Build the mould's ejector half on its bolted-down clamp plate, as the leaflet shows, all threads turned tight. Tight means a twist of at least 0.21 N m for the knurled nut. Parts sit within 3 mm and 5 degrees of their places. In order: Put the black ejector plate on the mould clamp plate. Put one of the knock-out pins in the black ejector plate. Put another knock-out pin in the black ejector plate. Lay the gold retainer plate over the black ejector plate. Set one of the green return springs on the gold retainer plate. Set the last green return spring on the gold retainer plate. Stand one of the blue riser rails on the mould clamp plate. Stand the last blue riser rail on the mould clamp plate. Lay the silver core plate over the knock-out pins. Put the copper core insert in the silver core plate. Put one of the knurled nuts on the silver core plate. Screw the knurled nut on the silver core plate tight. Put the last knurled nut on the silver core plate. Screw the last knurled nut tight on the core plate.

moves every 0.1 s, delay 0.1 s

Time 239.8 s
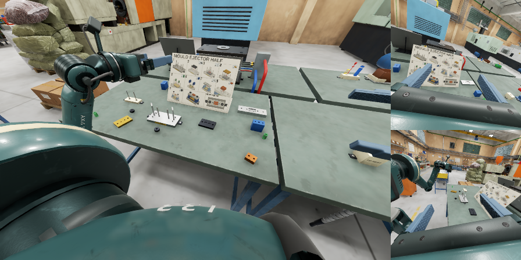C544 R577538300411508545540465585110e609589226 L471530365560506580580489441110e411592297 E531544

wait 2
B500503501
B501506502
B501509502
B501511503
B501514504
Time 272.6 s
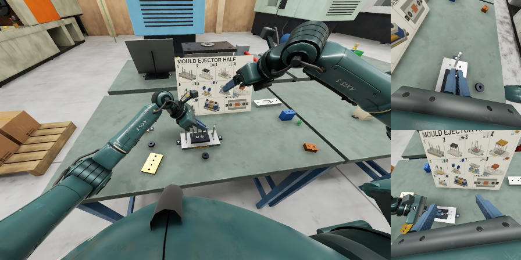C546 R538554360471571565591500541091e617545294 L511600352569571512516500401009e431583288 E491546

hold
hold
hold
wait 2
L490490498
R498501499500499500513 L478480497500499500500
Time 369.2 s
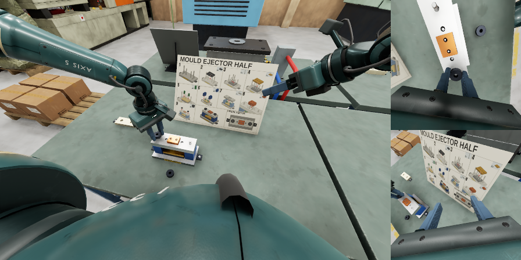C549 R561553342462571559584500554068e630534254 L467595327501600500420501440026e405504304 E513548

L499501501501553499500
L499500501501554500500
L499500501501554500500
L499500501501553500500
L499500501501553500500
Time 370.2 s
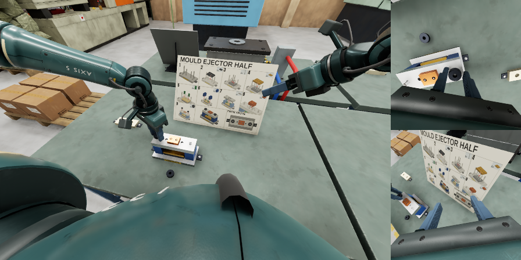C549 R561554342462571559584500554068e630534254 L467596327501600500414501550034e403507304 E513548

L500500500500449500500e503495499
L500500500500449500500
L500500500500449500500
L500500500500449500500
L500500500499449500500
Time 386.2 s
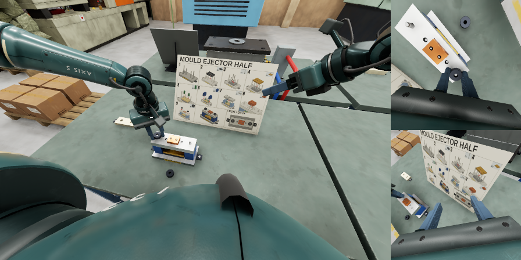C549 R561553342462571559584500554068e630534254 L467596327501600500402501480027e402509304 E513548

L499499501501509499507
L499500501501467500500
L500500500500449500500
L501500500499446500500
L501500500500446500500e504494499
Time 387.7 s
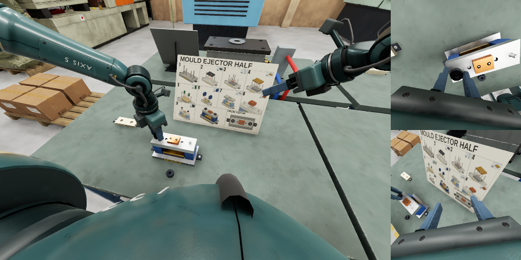C549 R561553342462571559584500554068e630534254 L467596327501600500584499445034e407500303 E513548

L500500500500446500500e501499500
L500500500500446500500e498503501
L500500500499445500500
L500500500499445500500e499501500
L500500500500446500500e498503500
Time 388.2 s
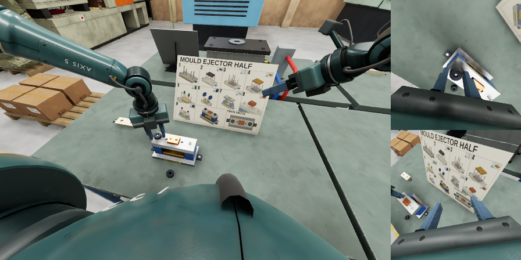C549 R561554342462571559584500554068e630534254 L467596327501600500590499544034e407500303 E513548

L500500500500446500500
L500500500500446500500e505494499
L500500500499446500500e499502500
L500500500499449500500
L500500500500469500500e502498500
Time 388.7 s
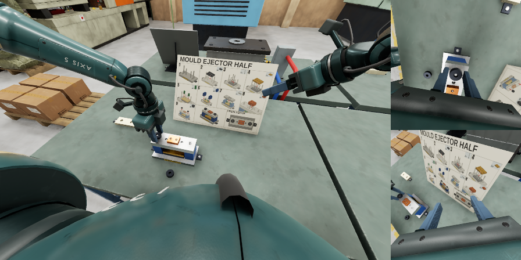C549 R561553342462571559584500554068e630534254 L467596327501600500508500600034e408499303 E513548

L500500500500489500500
hold
hold
L500500500500524500483
L500500500501547500500
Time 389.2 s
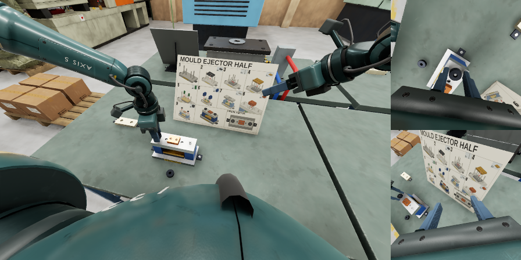C549 R561553342462571559584500554068e630534254 L467596327501600500494500600033e408499303 E513548

L500500500501554500500
L500500501500554500500e493511502
L500500501501555500500
L500500501501555500500
L500500500501555500500e495508501
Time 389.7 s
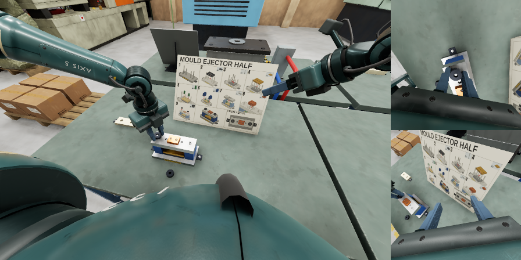C549 R561553342462571559584500554068e630534254 L467596327501600500583499556027e405504304 E513548

L500500500501554500500
L499500500501555500500
L499500500500555500500e495508500
L499500500500555500500
L499499500501555500500
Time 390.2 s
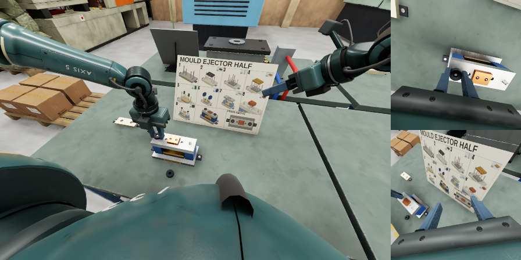C549 R561554342462571559584500554068e630534254 L467596327501600500590499456027e402508304 E513548

L499499500501554500500e496506500
L499499501500554500500e500499500
L499499501500554500500
L499499501501555500500
L498499501501555500500
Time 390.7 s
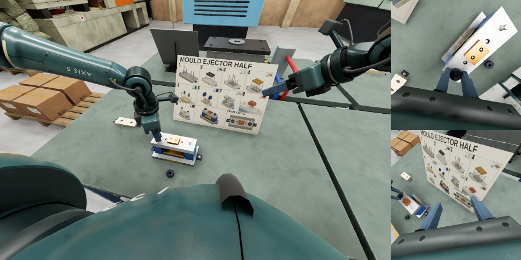C549 R561554342462571559584500554068e630534254 L467596327501600500508500400027e402509304 E513548

L499499501501554500500
L499499501501554500500e502495499
L499499501501555500500
L499499501502555500500
L499499502502555500500
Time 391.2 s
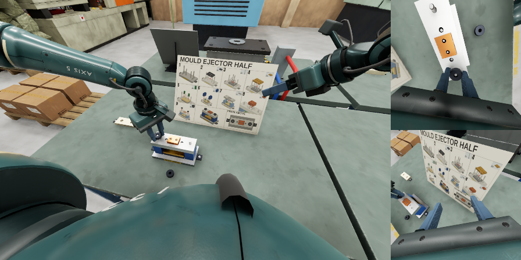C549 R561554342462571559584500554068e630534254 L467596327501600500418501443027e402509304 E513548

L499499501501555500500
L499499502501547500510e501496499
L499499502501508500507
L500499500500468500500
L500500499500450500500
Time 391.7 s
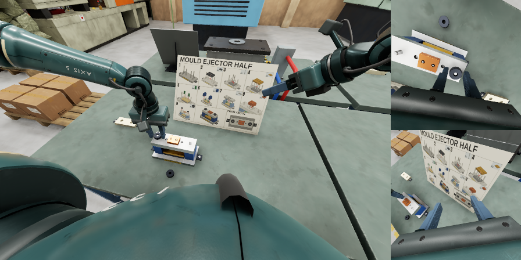C549 R561554342462571559584500554068e630534254 L467596327501600501400501495034e403507304 E513548

L500500500500447500500
L500500500500446499500
L500500500500446499500
L500500500499447500500e504495500
L501500500499447500500
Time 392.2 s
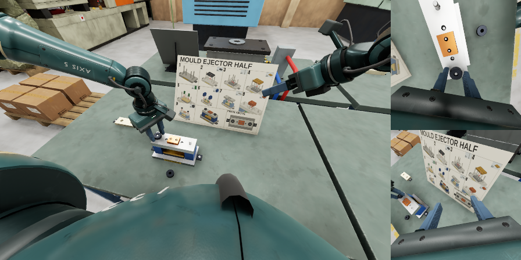C549 R561554342462571559584500554068e630534254 L467596327501600501451501413034e406502303 E513548

L500500500499447500500
L500500500500447500500
L500500500500447500500e500499499
L500500499500447500500e497504500
L500500500500446500500
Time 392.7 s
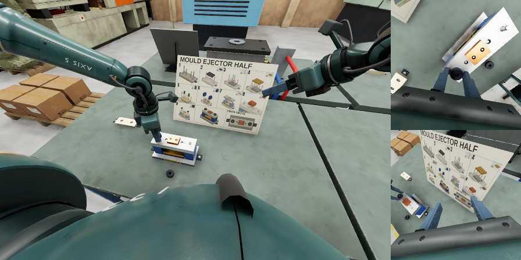C549 R561554342462571559584500554068e630534254 L467596327501600501549500413034e407500303 E513548

L500500500499447500500e500500500
L501500500499447500500e499503501
L500500500500447500500e501500500
L500500500500446500500e498502500
L500500500500447500500
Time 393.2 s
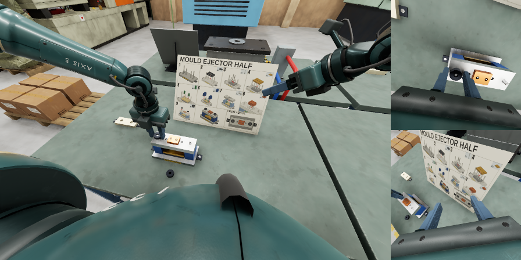C549 R561553342462571559584500554068e630534254 L467596327501600501600499496034e407500303 E513548

L499500500499447500500e502497500
L500500500499446500500e498502500
L500500500500446500500
L500500500500450500500e504495499
L501500500500470500500
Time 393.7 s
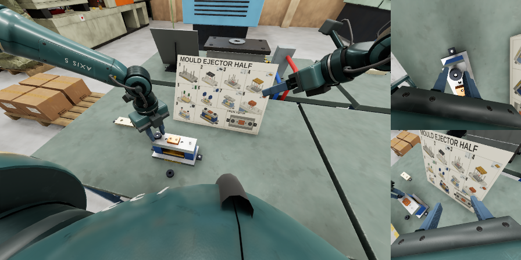C549 R561553342462571559584500554068e630534254 L467596327501600501556499583034e408499303 E513548

L500500500500490500500
hold
hold
L500500500500523500466
L500500500500545500500
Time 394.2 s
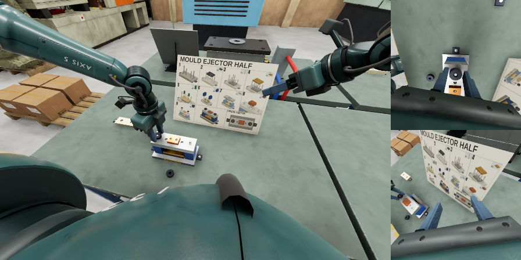C549 R561553342462571559584500554068e630534254 L467596327501600501544499590033e408499303 E513548

L500500500500552500500
L500500500501552500500e493511502
L500500500501553500500
L500500500501553500500
L499500500500553500500e494509500
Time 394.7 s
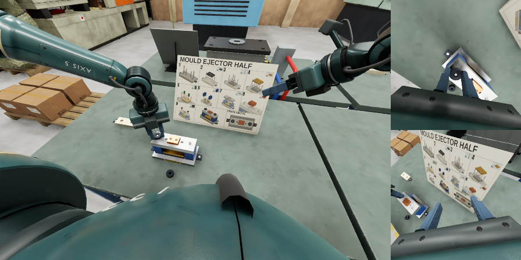C549 R561554342462571559584500554068e630534254 L467596327501600500599499511027e405504303 E513548

L499500500500553500500
L499500500501553500500
L499500501501553500500
L499500501500553500500e495508501
L499500501500552500500
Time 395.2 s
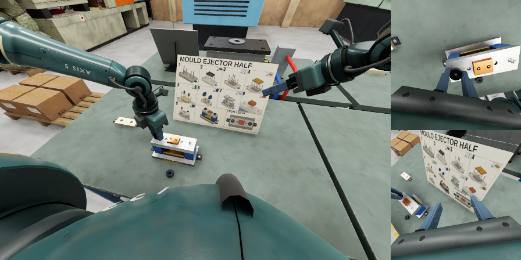C549 R561553342462571559584500554068e630534254 L467596327501600500562499422027e402507304 E513548

L499500501501553500500
L499500501501553500500
L499500501501553500500e501497499
L499500501501553500500
L499500501501553500500
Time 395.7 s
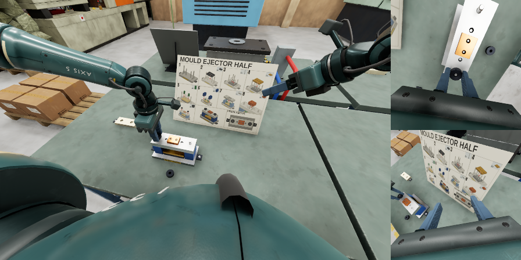C549 R561554342462571559584500554068e630534254 L467596327502600500467500406027e402508304 E513548

L499500501501553500500
L499500501501552500500
L499499501502553500500e501496499
L499499501501553500500
L500500500500551500500
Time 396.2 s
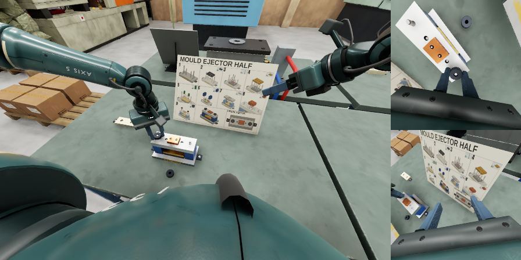C549 R561554342462571559584500554068e630534254 L467596327501600501403501477027e402508304 E513548

L499500499500539500500
L499500499500526500500
L499500499500516500500
L499500500500510500500
L499500500500505500500
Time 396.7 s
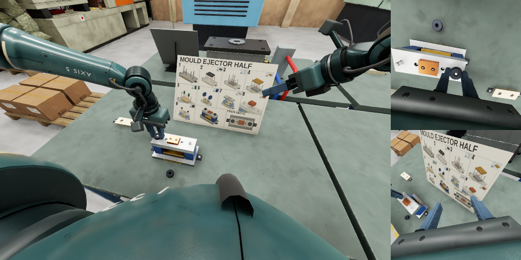C549 R561554342462571559584500554068e630534254 L467596327502600501405501531026e402509304 E513548

hold
hold
L499500500500507501500
L499500500500513501500
L499500500500512500500
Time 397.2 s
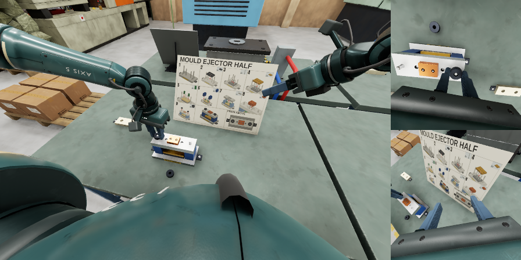C549 R561554342462571559584500554068e630534254 L467596327501600501408501539026e402509304 E513548

L499500500500510500500
hold
hold
L499500500500501500515
hold
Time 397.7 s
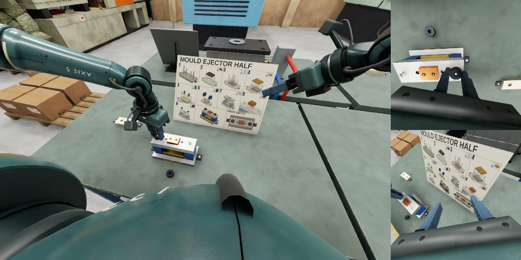C549 R561554342462571559584500554068e630534254 L467596327501600500413501549026e401509304 E513548

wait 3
L500500500
hold
hold
L500500500500500500460
L500500500500500500460
